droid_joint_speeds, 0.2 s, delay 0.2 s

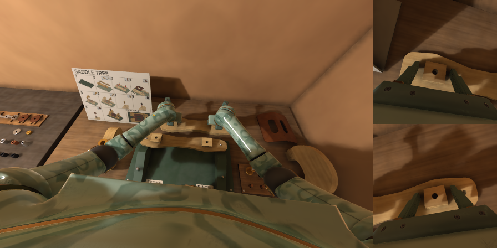R joints 27 9 -38 78 33 -85 -121, 520 -121 33, 42 1 -91, 2 -100 0, 76. L joints 29 14 -44 80 37 -85 -113, 515 130 34, 42 0 -91, 2 -100 1, 76. Torso joints 486. Base. Camera 96 8 650, 54 6 -84, 11 -99 0

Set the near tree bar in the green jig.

[0.00, 0.00, 0.00, -0.01, 0.00, 0.01, 0.00, 0.62, 0.00, 0.00, 0.00, 0.01, 0.00, -0.01, 0.00, 0.64, 0.000, 0.000, 0.000, 0.00]
